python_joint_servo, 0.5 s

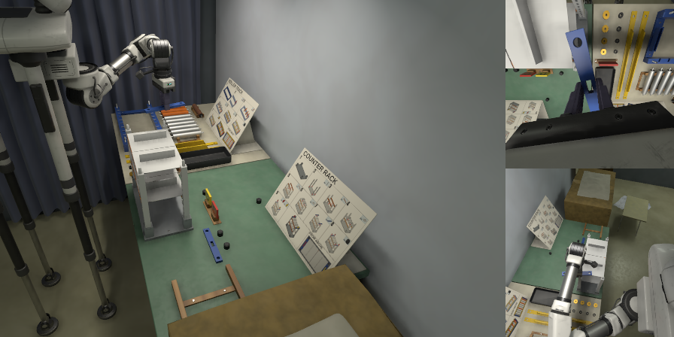R joints -43 107 63 128 59 99 75, 529 -144 354, 0 0 -100, -23 97 0, 23. Torso joints 678. Base. Camera 320 -1447 908, 36 76 -55, 92 -39 6
arm.servo_j([-0.755, 1.871, 1.093, 2.233, 1.036, 1.733, 1.308])
arm.gripper.move(0.023)
torso.move(0.678)
base.move(0.000, 0.000, 0.000)

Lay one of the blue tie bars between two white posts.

arm.servo_j([-0.616, 1.864, 1.051, 2.406, 0.981, 1.675, 1.233])
arm.gripper.move(0.000)
torso.move(0.677)
